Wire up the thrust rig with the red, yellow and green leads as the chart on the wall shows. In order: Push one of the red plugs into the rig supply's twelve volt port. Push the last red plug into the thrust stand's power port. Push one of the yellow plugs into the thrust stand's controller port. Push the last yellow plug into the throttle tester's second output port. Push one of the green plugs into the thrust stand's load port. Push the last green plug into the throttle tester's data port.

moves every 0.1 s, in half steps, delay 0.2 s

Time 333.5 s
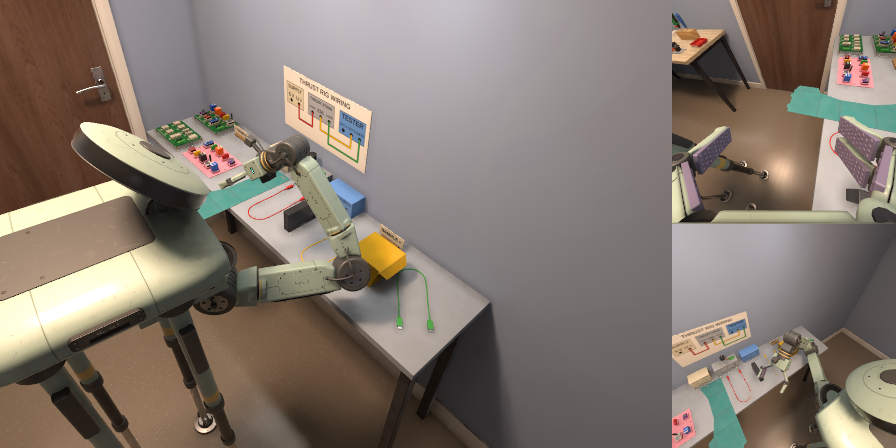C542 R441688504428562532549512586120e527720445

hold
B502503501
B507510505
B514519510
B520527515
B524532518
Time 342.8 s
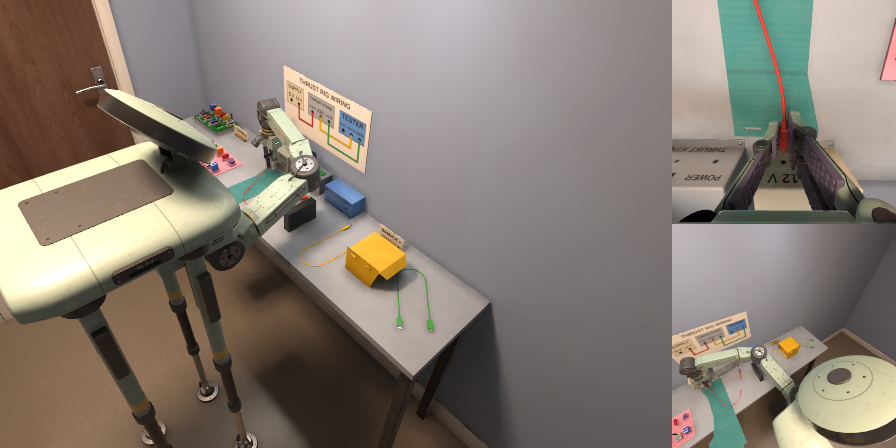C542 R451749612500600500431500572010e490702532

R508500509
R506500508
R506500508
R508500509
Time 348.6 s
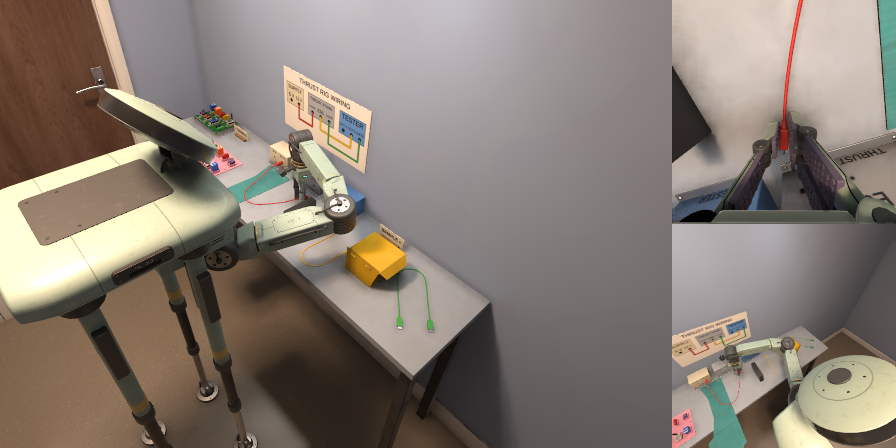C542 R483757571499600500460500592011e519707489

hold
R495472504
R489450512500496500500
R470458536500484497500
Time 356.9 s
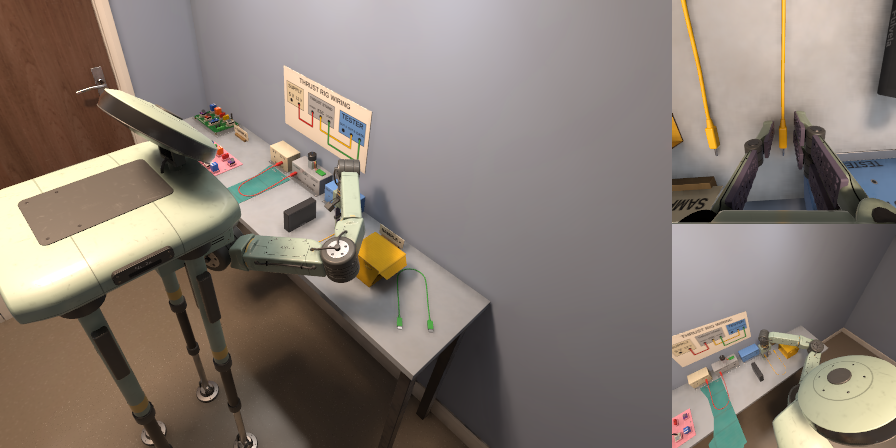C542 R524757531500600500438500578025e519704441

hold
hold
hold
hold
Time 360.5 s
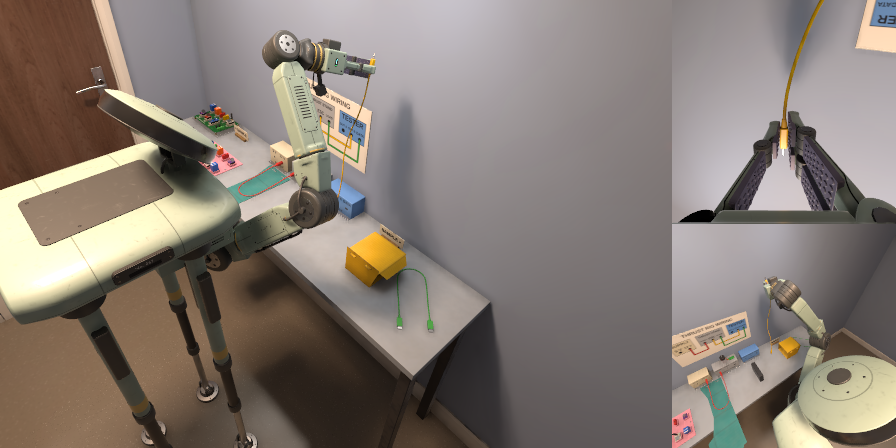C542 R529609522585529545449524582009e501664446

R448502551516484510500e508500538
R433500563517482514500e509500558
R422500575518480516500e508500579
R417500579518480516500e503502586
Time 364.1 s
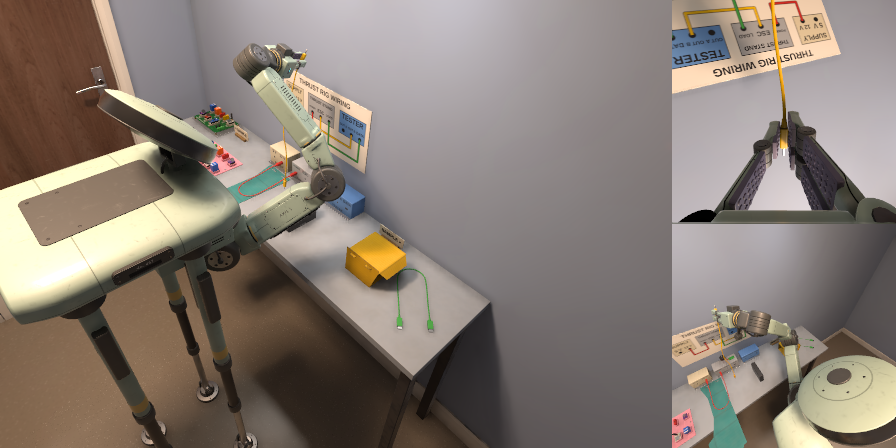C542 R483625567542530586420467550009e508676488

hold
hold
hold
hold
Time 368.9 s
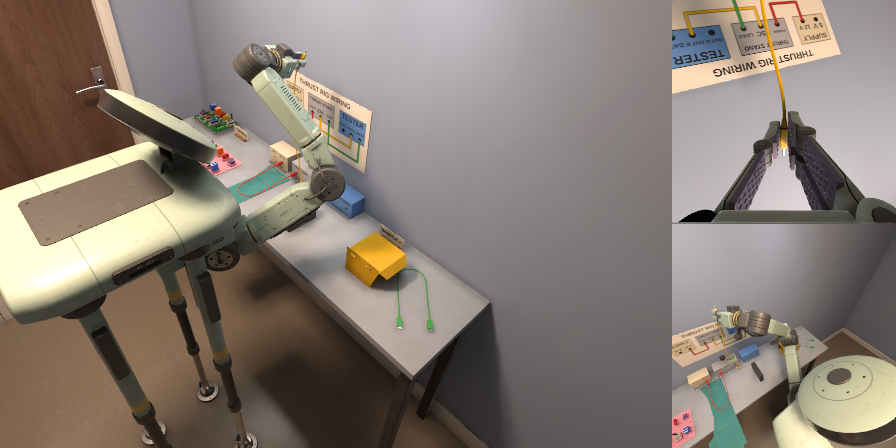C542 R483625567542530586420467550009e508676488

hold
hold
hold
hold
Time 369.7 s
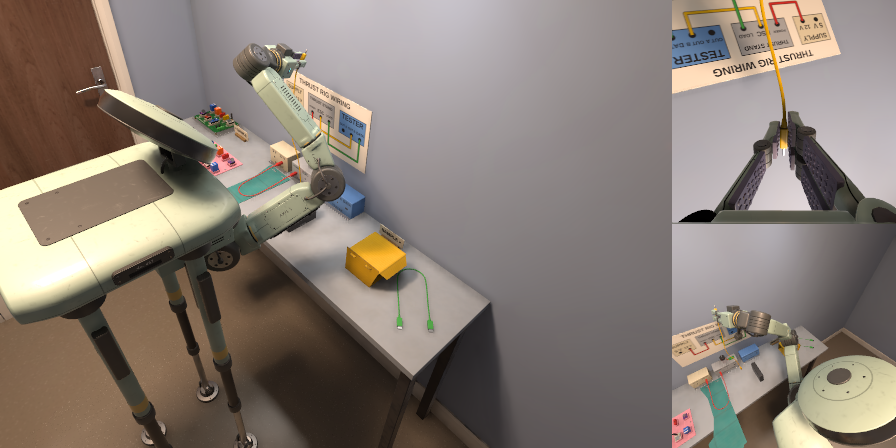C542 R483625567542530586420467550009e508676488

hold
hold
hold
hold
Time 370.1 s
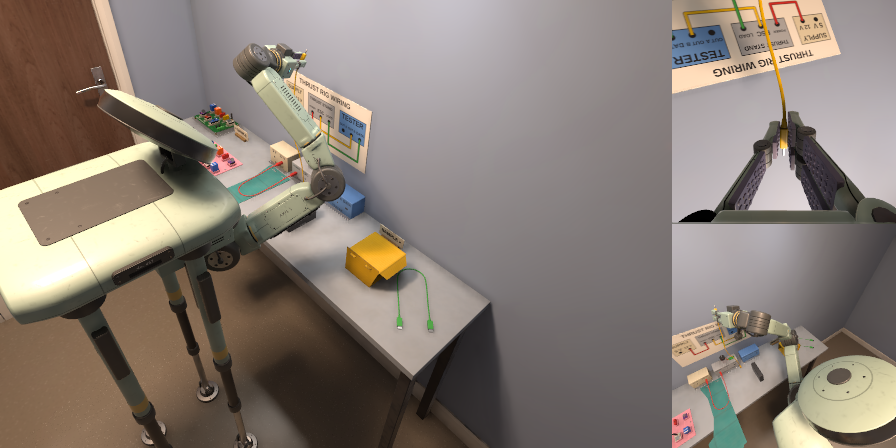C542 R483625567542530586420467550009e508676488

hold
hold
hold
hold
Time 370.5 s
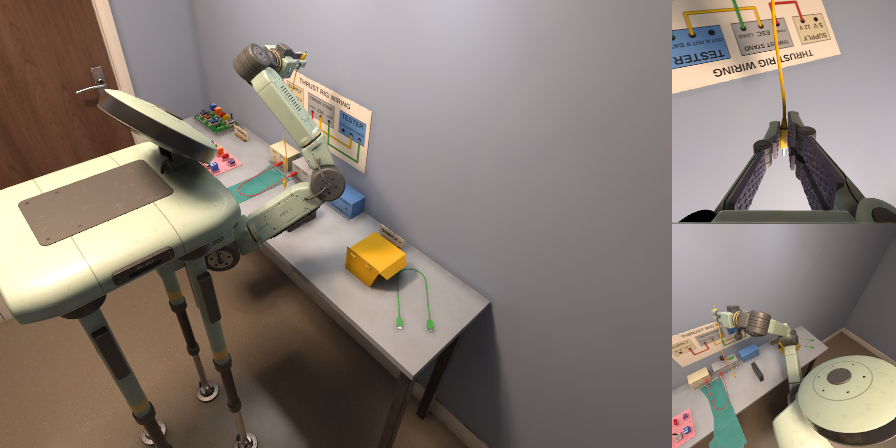C542 R483625567542530586420467550009e508676488

hold
hold
hold
hold
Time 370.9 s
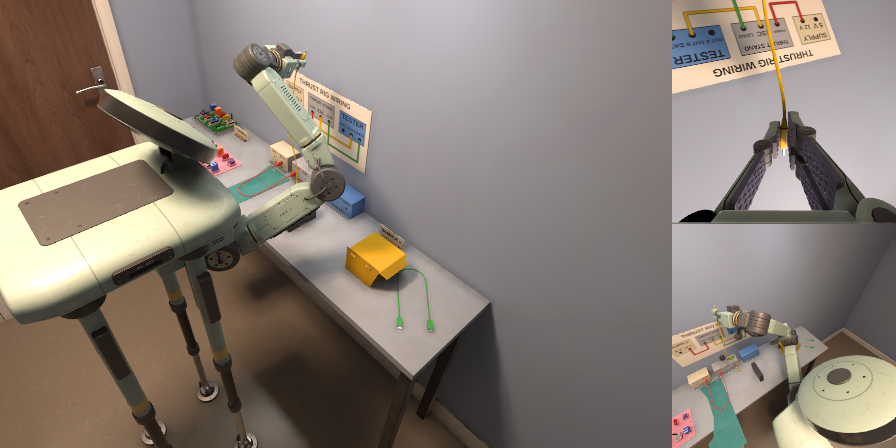C542 R483625567542530586420467550009e508676488

hold
hold
hold
hold
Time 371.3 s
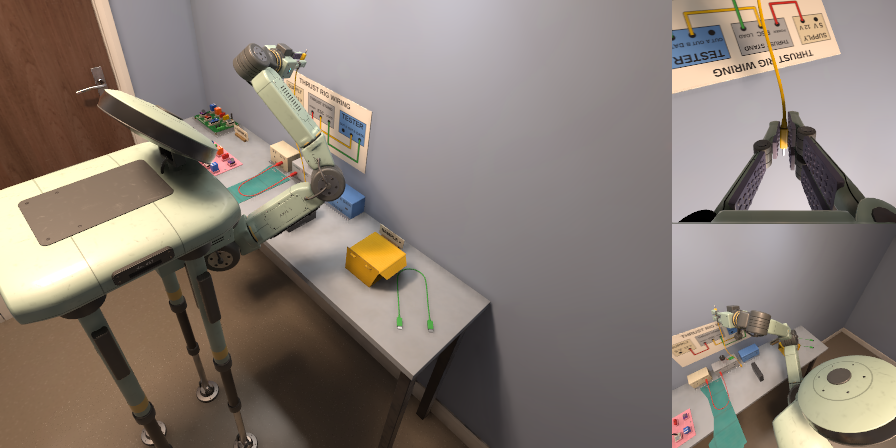C542 R483625567542530586420467550009e508676488

hold
hold
hold
hold
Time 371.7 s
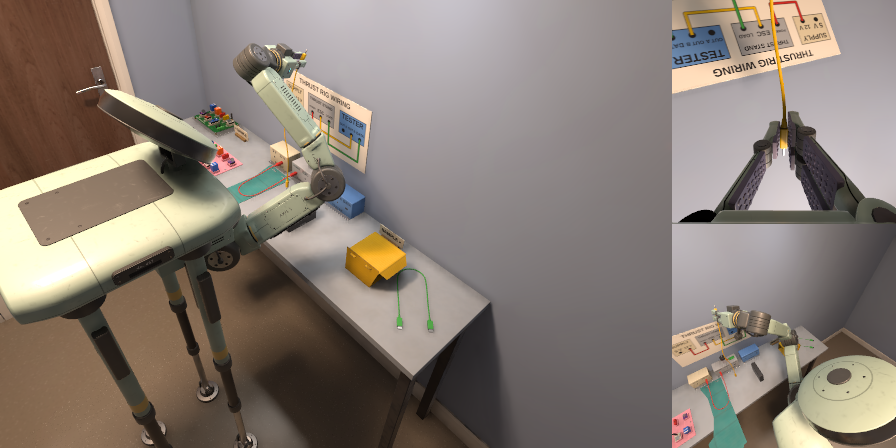C542 R483625567542530586420467550009e508676488

hold
hold
hold
hold
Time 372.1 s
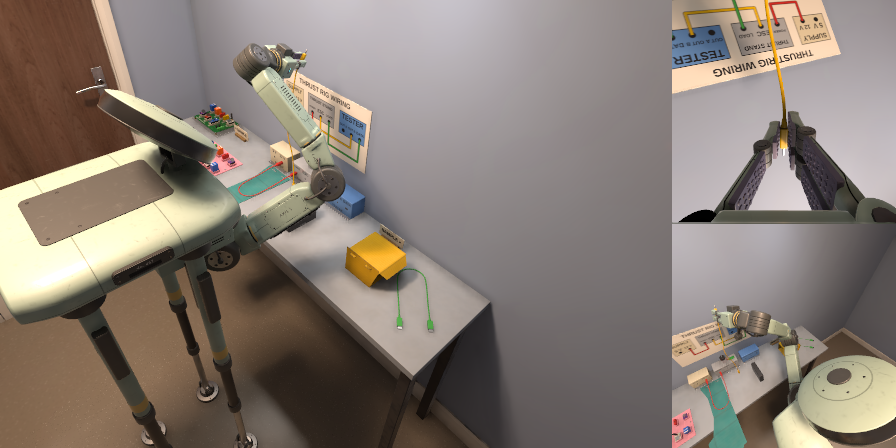C542 R483625567542530586420467550009e508676488

hold
hold
hold
hold
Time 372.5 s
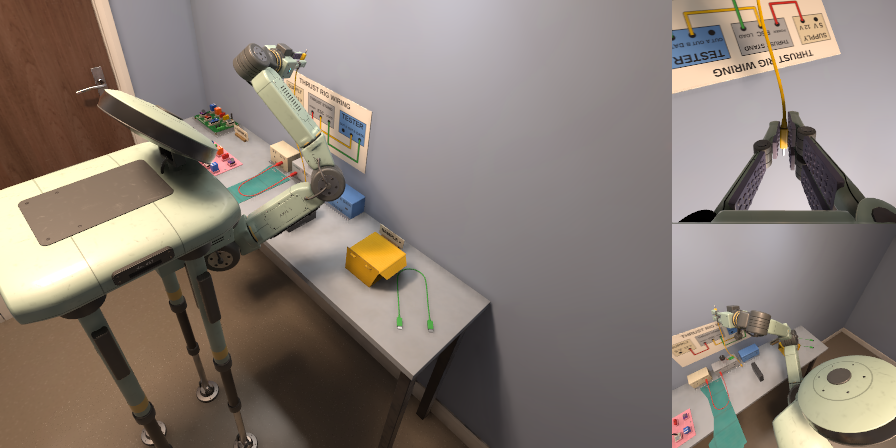C542 R483625567542530586420467550009e508676488

hold
hold
hold
R500506500
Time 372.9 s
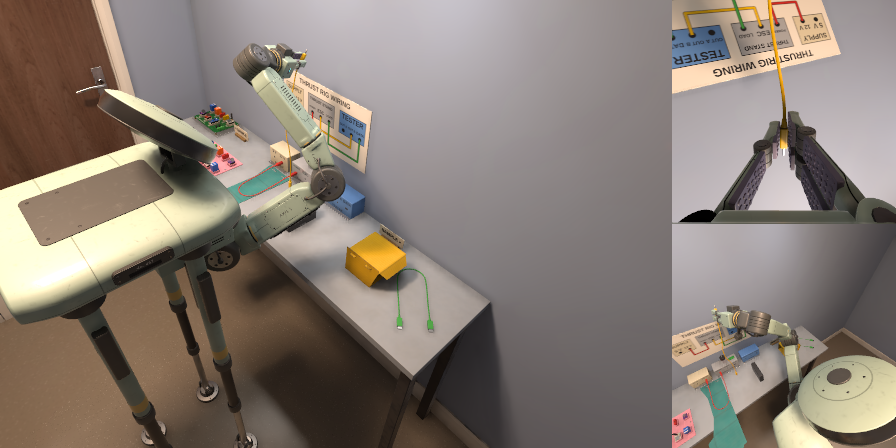C542 R483625567542530586420467550009e508676488

R497534503
R494564505498500501500e523530484
R487584503495500504500e524530472
R476594494489498506500e519520463
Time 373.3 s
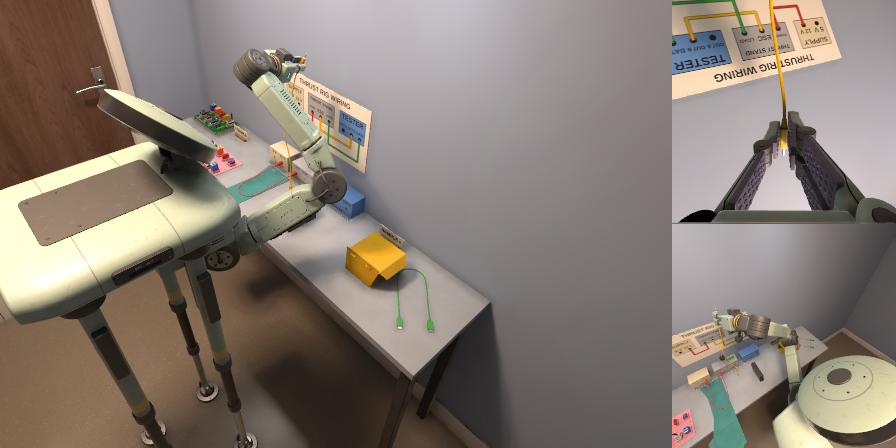C542 R482630567542530586420467550009e509678487

R462592482482496513500e508500462
R450588474475496520500e499484462
R443582469472494523500e497488481
R440580469472492526500e498492488
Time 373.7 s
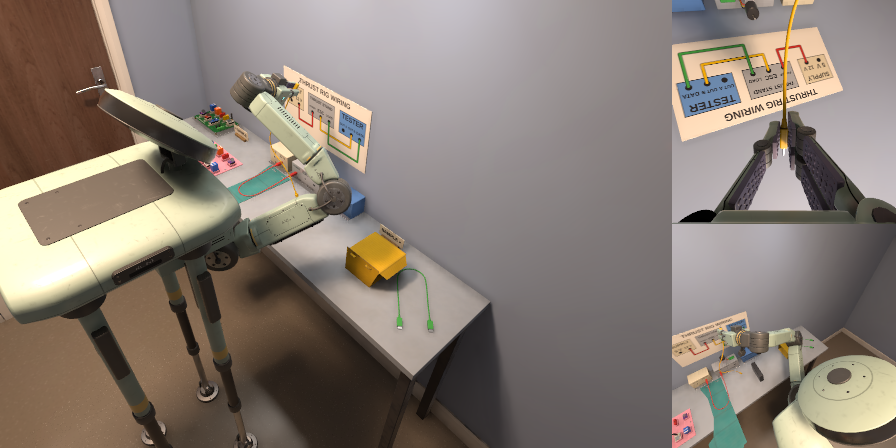C542 R475650565538540583422466552009e513682480

R439582467469492528500e498492488
R442580468468492527500e498498501
R442582470462494524500e498502523
R445586475458496522500
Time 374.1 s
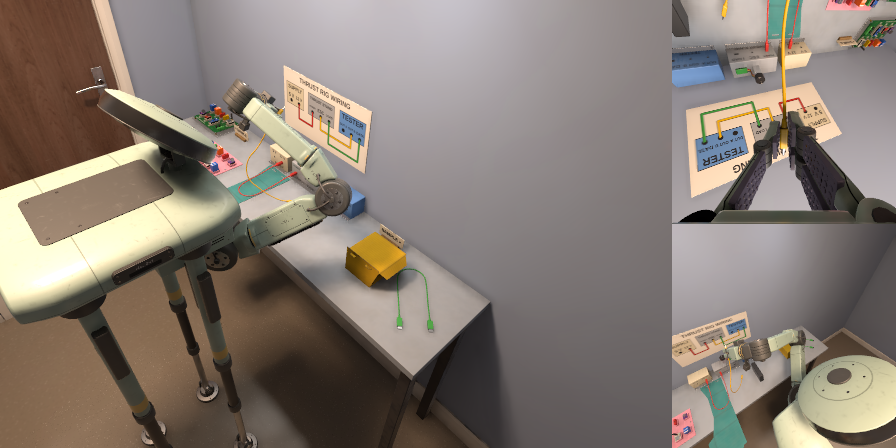C542 R461670557522566572427463557009e513680476

R450588484458496519500
R453592490462496516500
R456594495463498515500
R462596498466500512500
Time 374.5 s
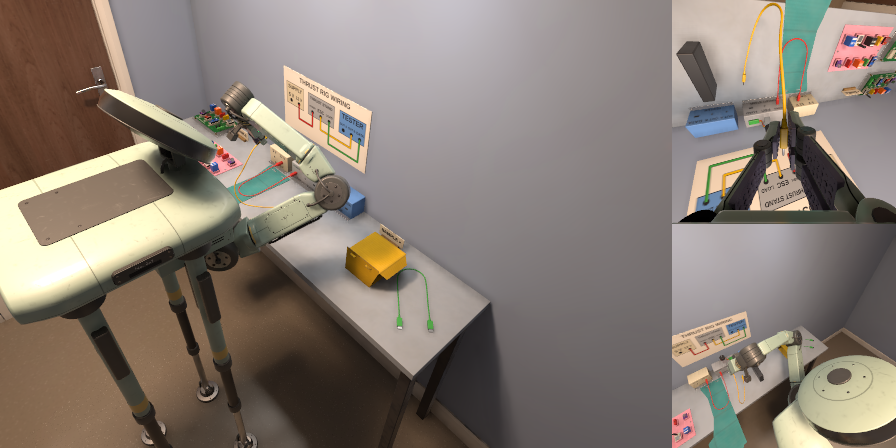C542 R450690553510586549430471565009e512681484

R478594508472500507500
R497594521480498504500
R522588536497500500500
R541578546513500494500
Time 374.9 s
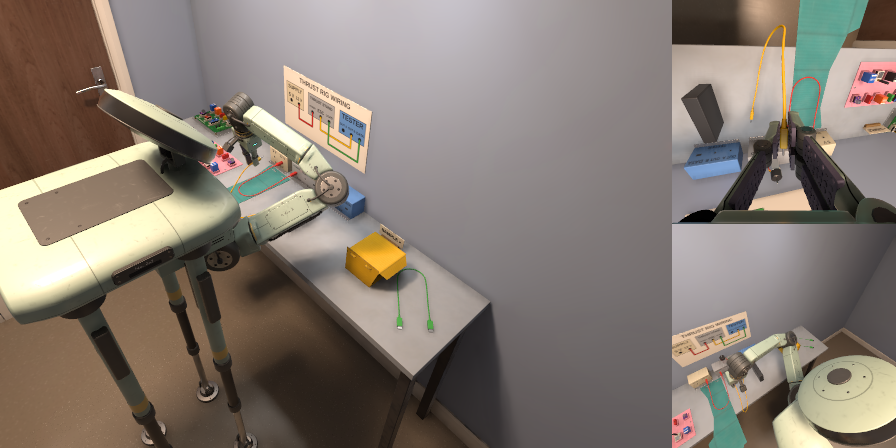C542 R444709554505595531431481570009e512684490

R551574549508500494500
R552568547492502496500
R554568549473502502500
R552568547460500508500e488506539
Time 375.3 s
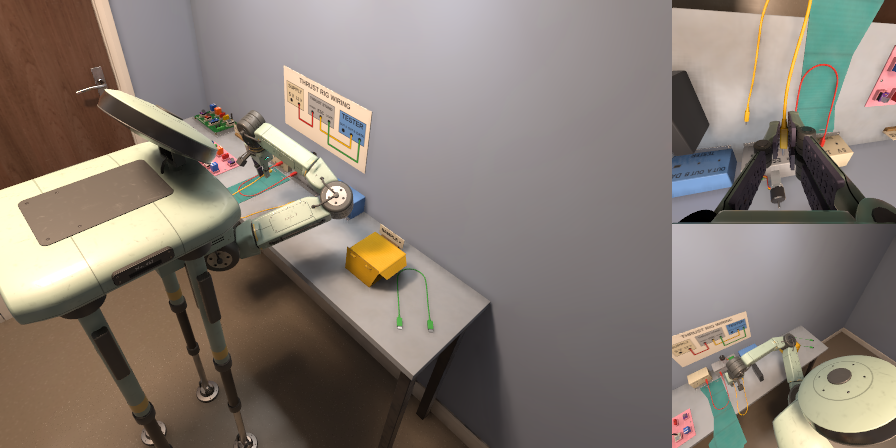C542 R455728565507595530431483570009e516696491

R554566546461500509500e487502537
R555558548471500509500
R552548547484500506500
R547534544
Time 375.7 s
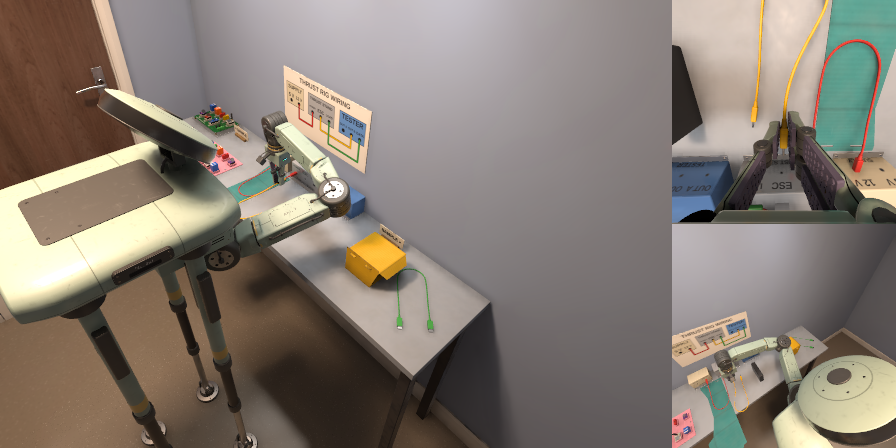C542 R465742575501600504431498573009e514698498

R538520536502500499500
R527512527
R514504514
R505500503
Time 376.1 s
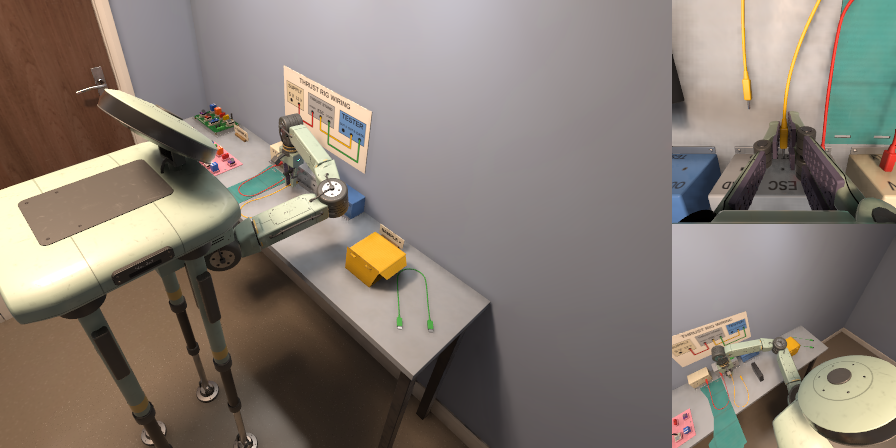C542 R474749583499600499431500573009e513703503

hold
hold
hold
R505498503
R511498507
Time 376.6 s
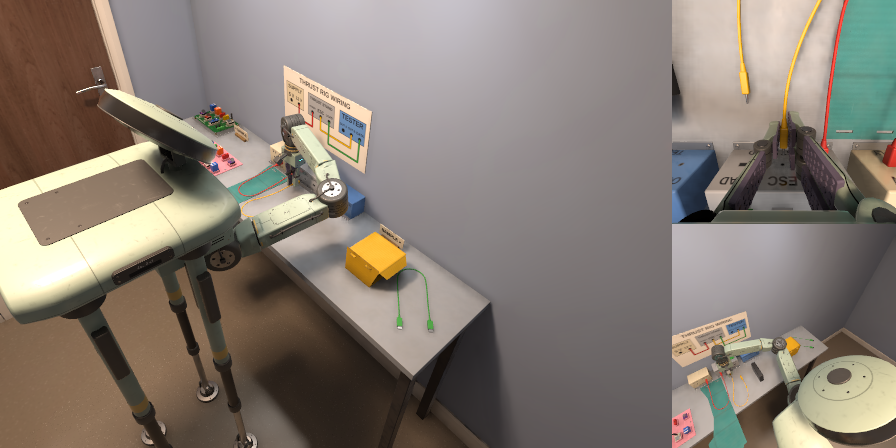C542 R475749584500600500431500573009e513703503

R512500508
R510500509
R510500509
R509500508
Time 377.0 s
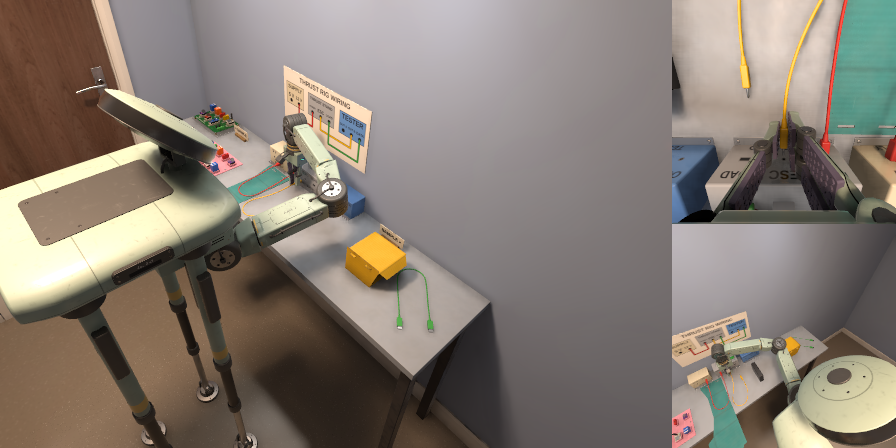C542 R478749586500600500431500573009e512703504

R506500508
R509500508502500499500
R509498508
R512498511
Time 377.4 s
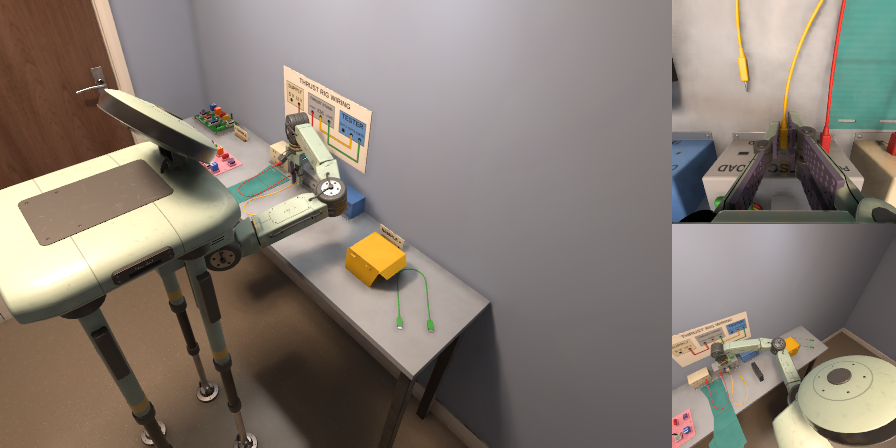C542 R479749587500600500431500573009e512703505

R512498511
R513500513
R517500514
R518500516
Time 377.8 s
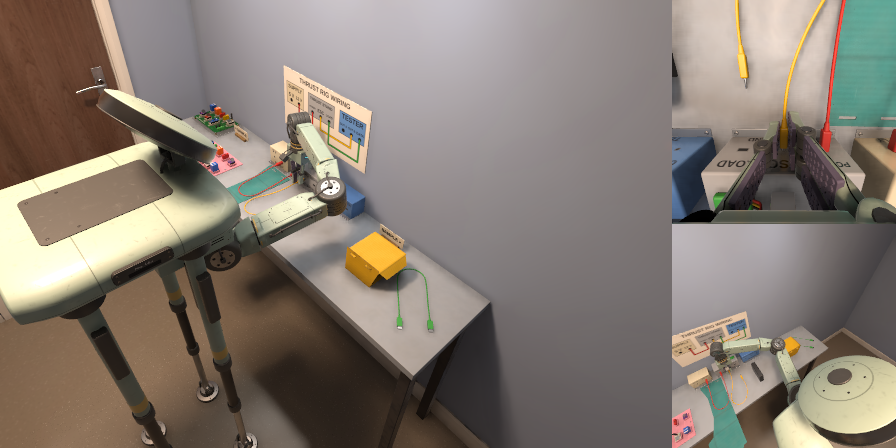C542 R480749588499600499431500572009e512704506

R517500514
hold
hold
hold
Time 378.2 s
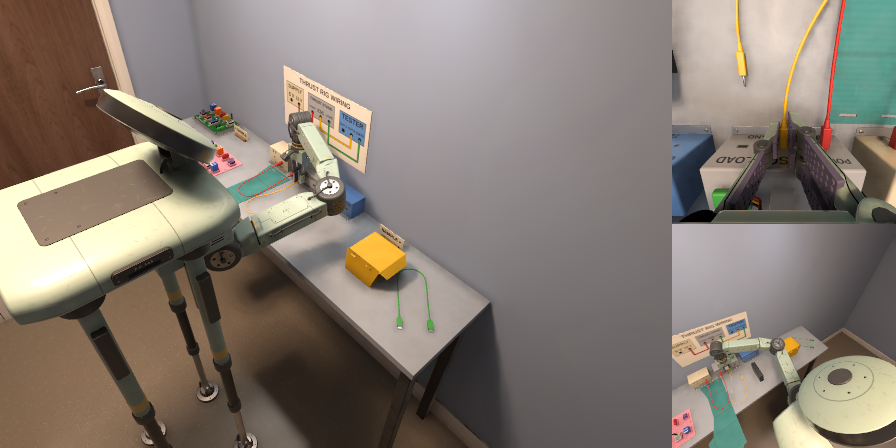C542 R481749589499600498431500572009e511704506

hold
hold
R507500505
R500500500
R499500498
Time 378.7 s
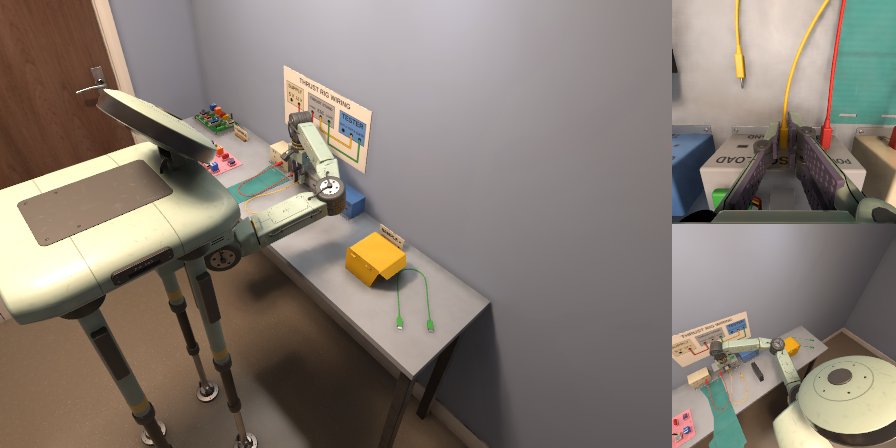C542 R481749589499600498431500572009e511704506

hold
hold
R502498499500500500510
R500498497500500500508
hold
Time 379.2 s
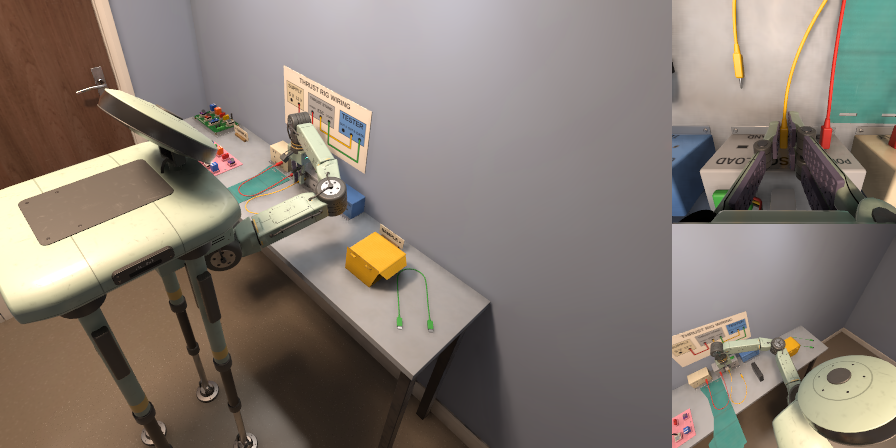C542 R481749589500600500431500573009e512703505

hold
hold
hold
R494468492500500500515
R488444479
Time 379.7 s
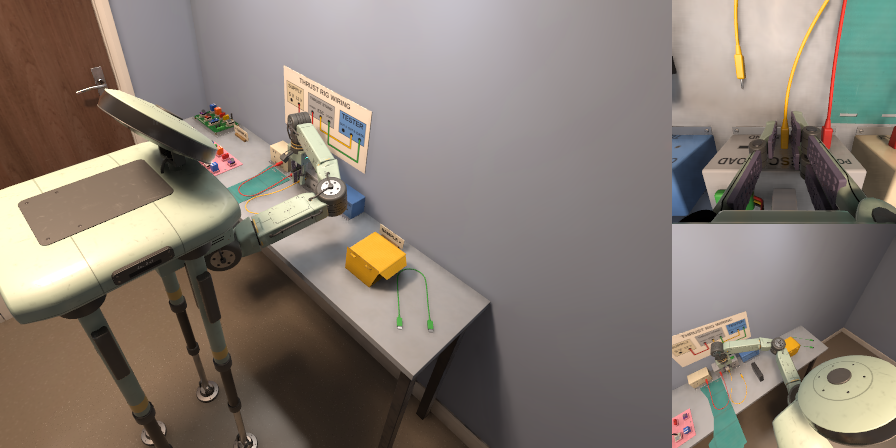C542 R481749589500600500431500573017e512703505

R484464446e508454457
R483500418497498500500e521466431
R485518413e525492433
R486520423
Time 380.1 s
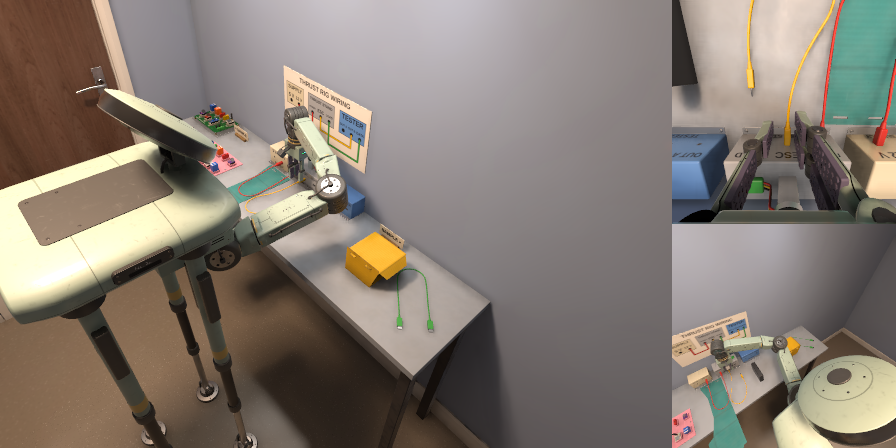C542 R478741583500600501431500572031e512697500

R490514444
R492512460
R495506478
hold
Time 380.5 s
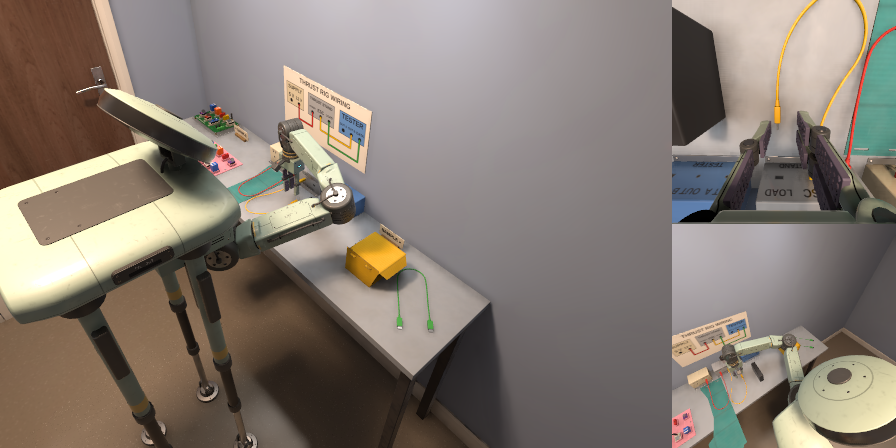C542 R475745566501600500431500572032e517697486

hold
hold
hold
R500528497501500502492
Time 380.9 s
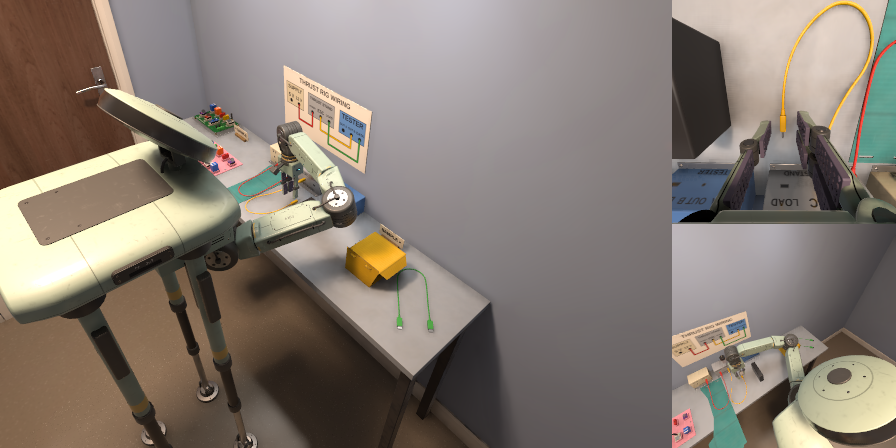C542 R475746564500600499431501572032e518697486

R500552497
R499552498
R500538500
R500522500
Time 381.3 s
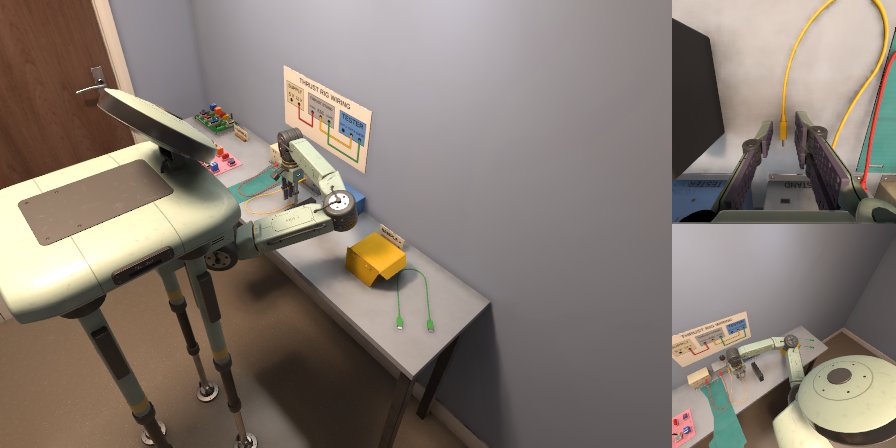C542 R475753563500600500431500572025e519700485

R500510500
hold
R500502500500500500490
R500502500500500500476
hold
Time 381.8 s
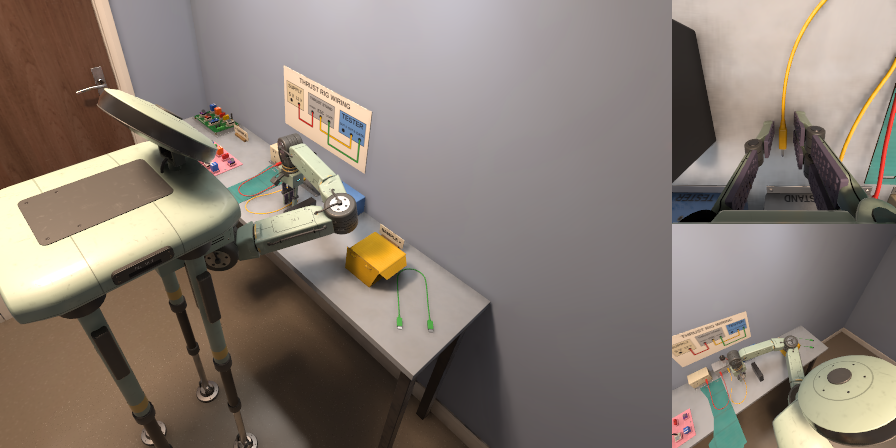C542 R475757563500600500431500572024e519702485

hold
R500500500
hold
hold
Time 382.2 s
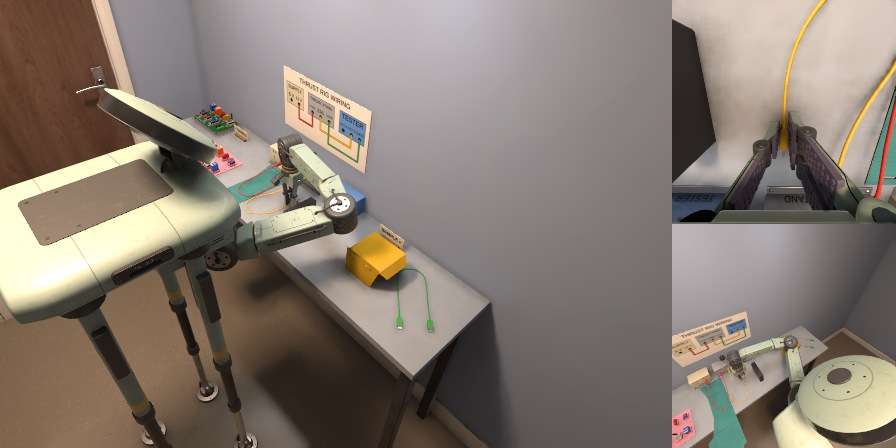C542 R475757563500600500431500572010e519703485

hold
hold
hold
R508472501
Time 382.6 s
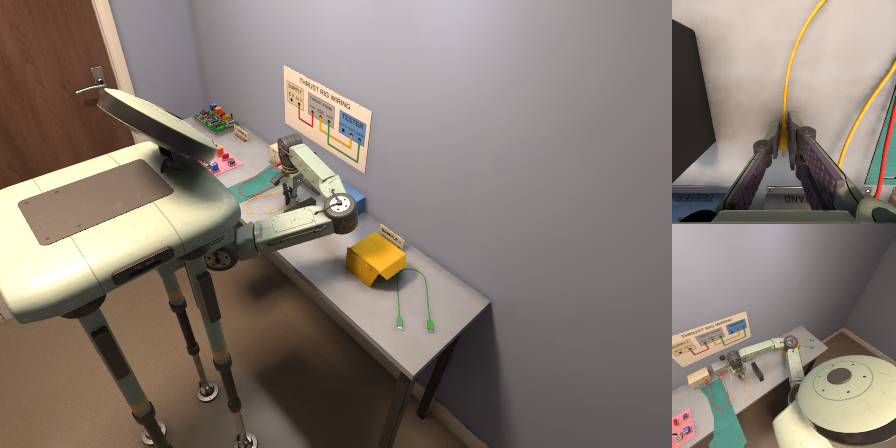C542 R475757563500600500431500572009e519703485

R519448505
R543456508
R566484510
R575496503
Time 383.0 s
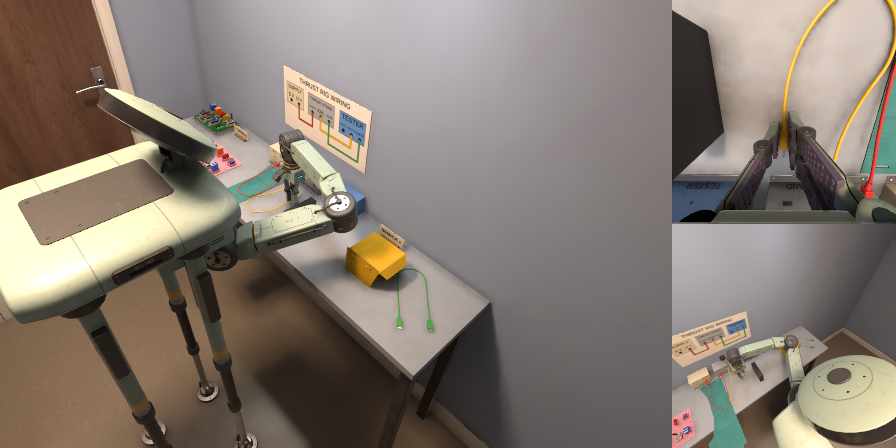C542 R477751564500600500431500572009e519700484

R576498491
R571500472500502497500
R562500456
R556500448
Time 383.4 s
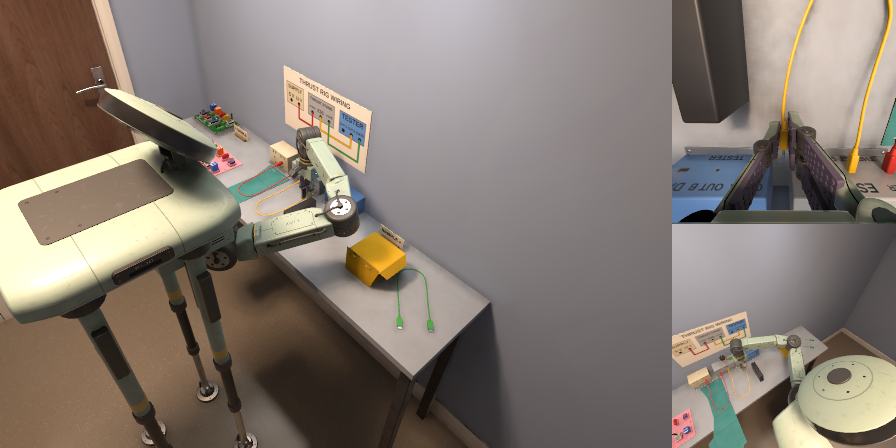C542 R492749564499600500431499572009e520701479

R549500449
R541502458
R528502471
R514500486
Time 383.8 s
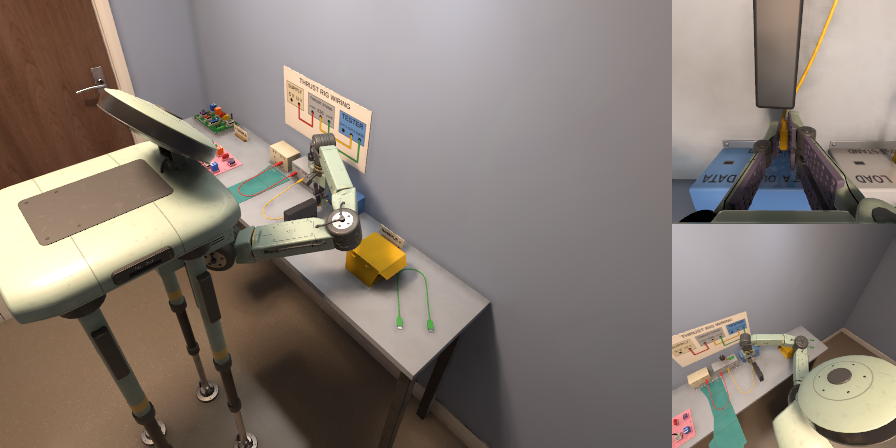C542 R505749554500600500431500573009e522702466

R505500496
hold
hold
hold
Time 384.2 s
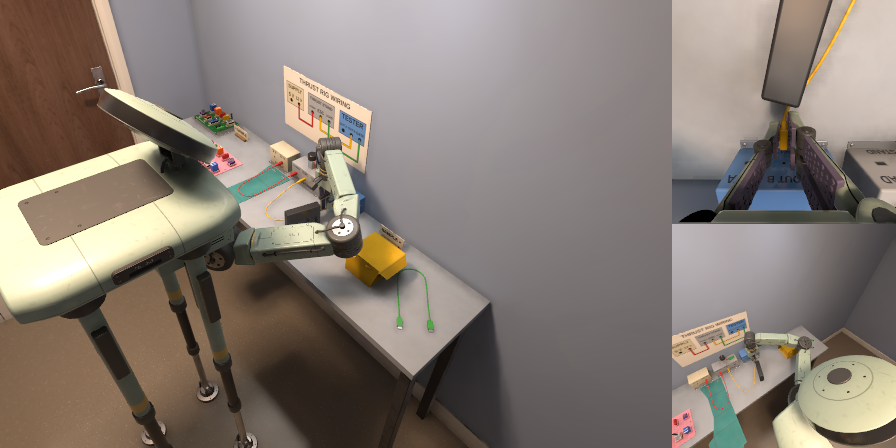C542 R509749550500600500431500573009e522703462

R504500505
R509500511
R510502509
R508502506501500502500
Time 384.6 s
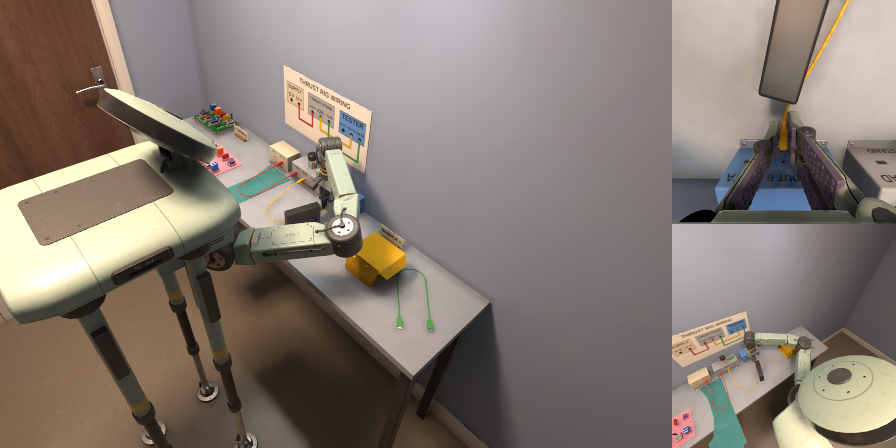C542 R510749551500600500431500573009e522703463

R508500506
R508498509
R508500509
R510500509
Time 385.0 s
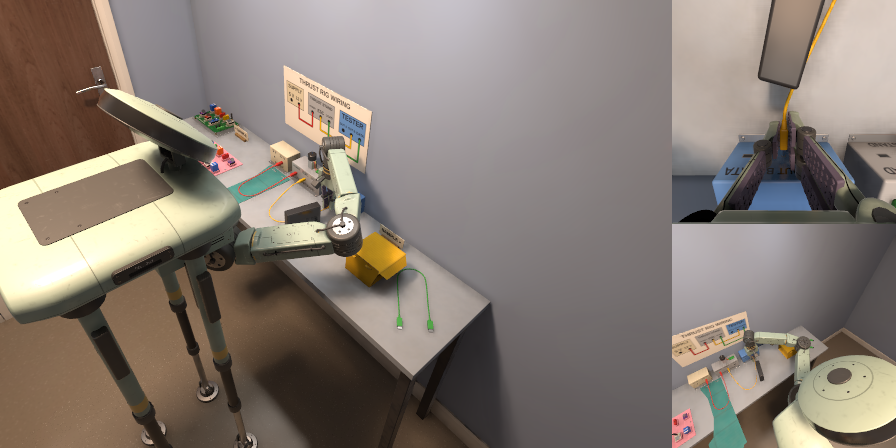C542 R511749552499600500431499573009e522703463

R512500511
R512500511
R513500513
R516500516
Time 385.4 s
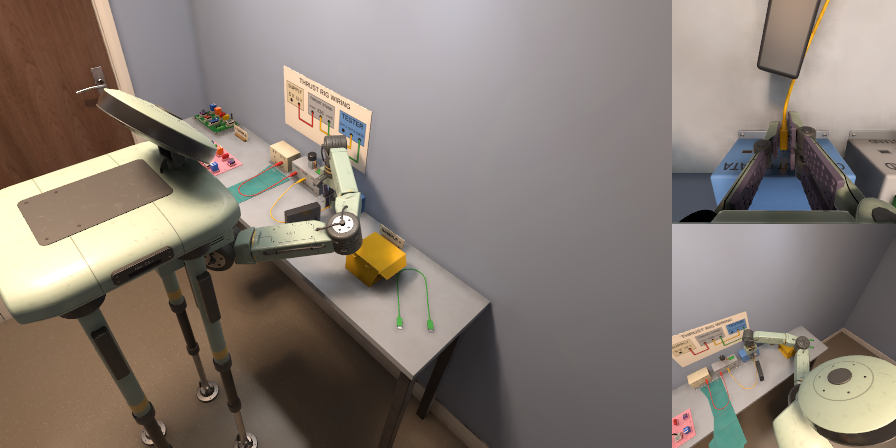C542 R512749553499600499431500573009e522703465

hold
hold
hold
R504500505
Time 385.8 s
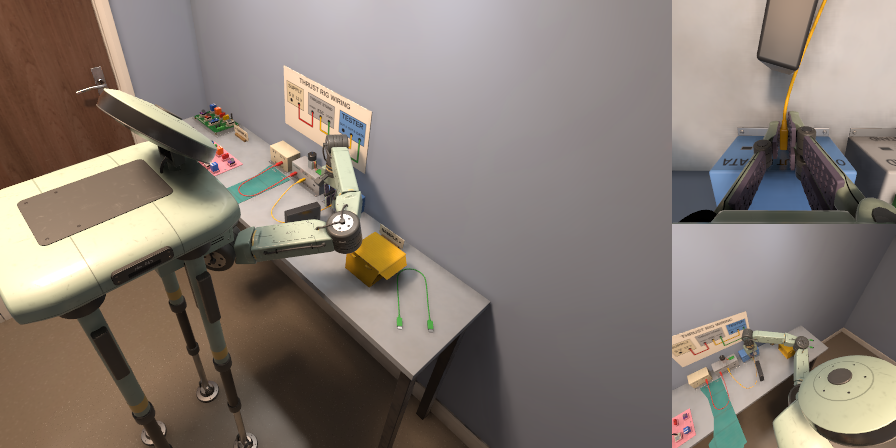C542 R513749554498600499431500572009e522703466

R500500500
R499500498
hold
hold
R499500498500502500510
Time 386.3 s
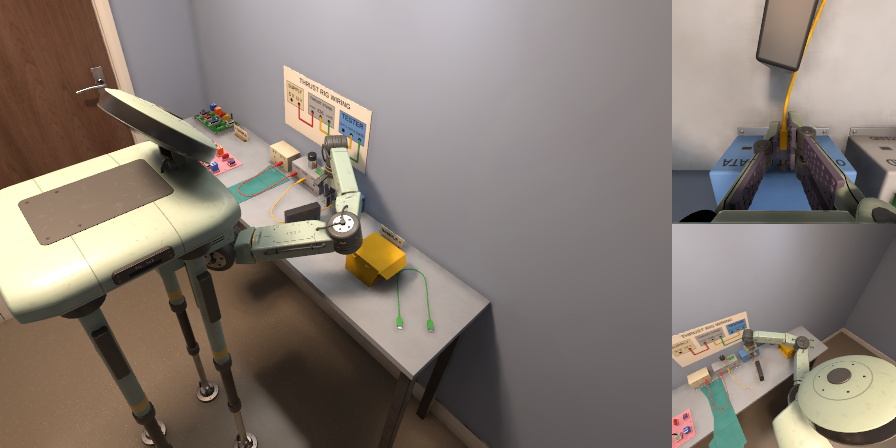C542 R513749554500600500431499573009e522703465

R499500498500502500508
hold
hold
hold
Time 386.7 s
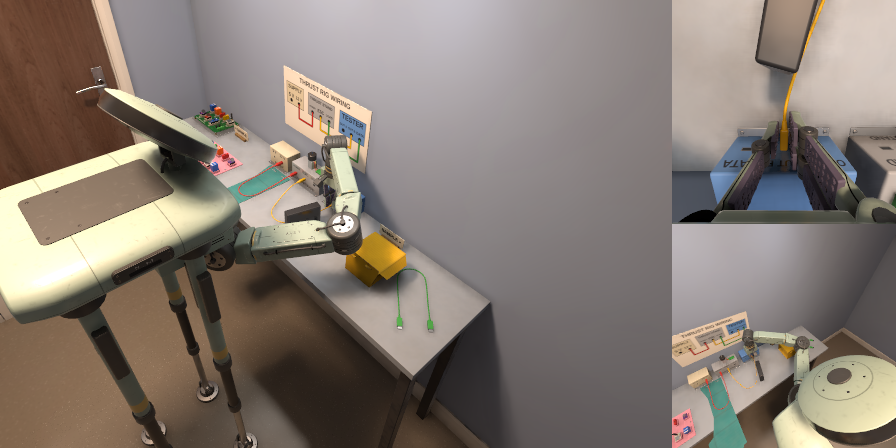C542 R513749554500600500432499573016e522703465

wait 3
R497466497500498500521
R500434490502502499500
R516424469506518492500
R534430451516534484500
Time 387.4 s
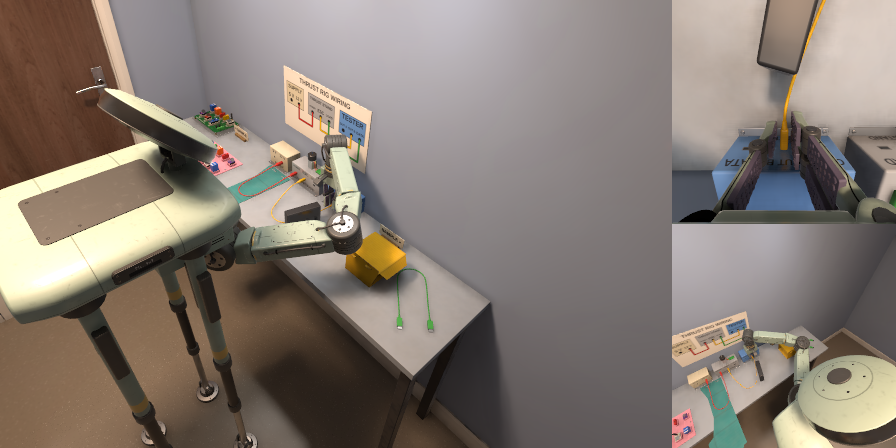C542 R513744554500600501431499573019e521700464

R545434439528542474500
R550440435537544467500
R551450429539542465500
R552460425536542465500
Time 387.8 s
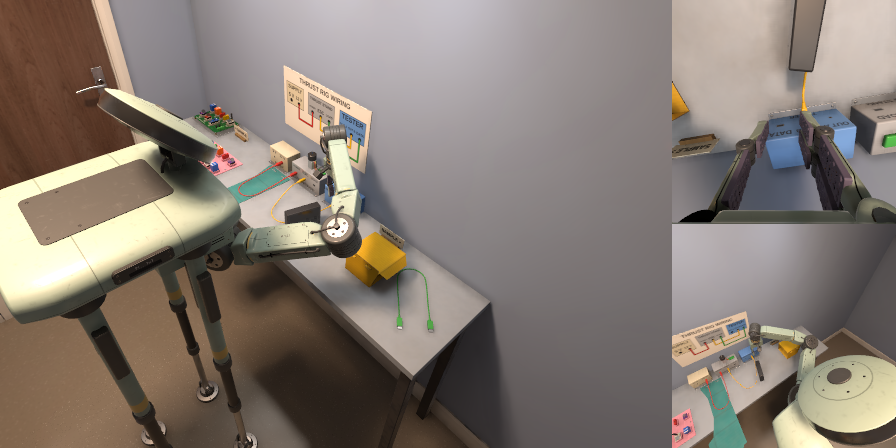C542 R519731544513598512449496586038e518694450

R553472417528542474500
R552480413520542486500
R554484411515542496500
R552486410510542502500
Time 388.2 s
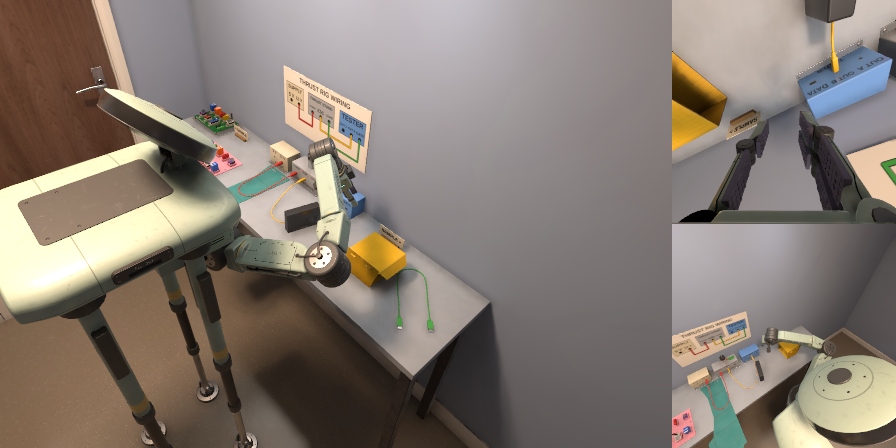C542 R532721525545585528479480596038e507695419

R549488412509542505500
R549488412509542505500
R551488411510542502500e470512460
R552490410510542502500
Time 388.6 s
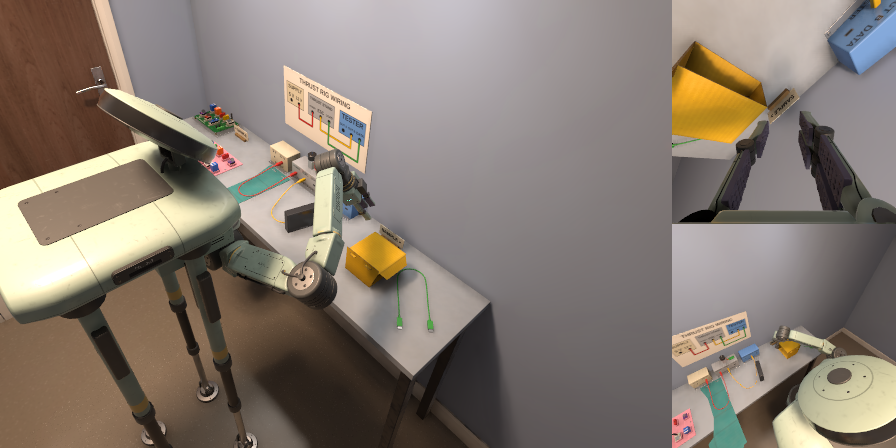C542 R542718508551584521507472596038e501696410

R554496411511542501500
R553500414510540500500
R555508416511540501500
R556514414513542500500
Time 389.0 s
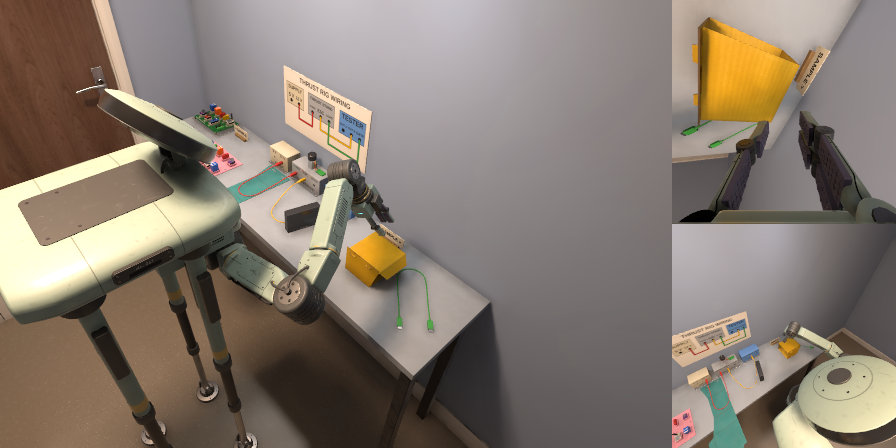C542 R555716486555583510540464584038e493699400

R556514417512540505500
R556516417513540515500
R554518418513540531500
R553524420511542545500e530478533
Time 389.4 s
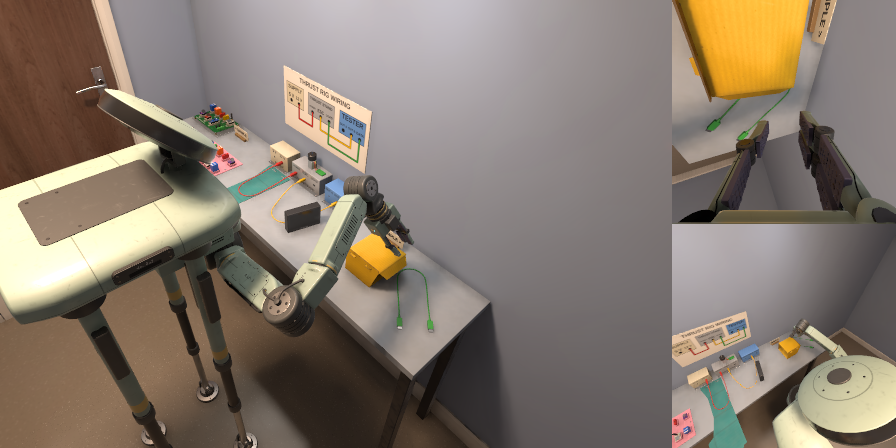C542 R567719467553585501565458564038e490702396

R550534422511544554500e536462546
R545544429511544554500e540462555
R541558437510544544500e542486551
R536568449507542530500
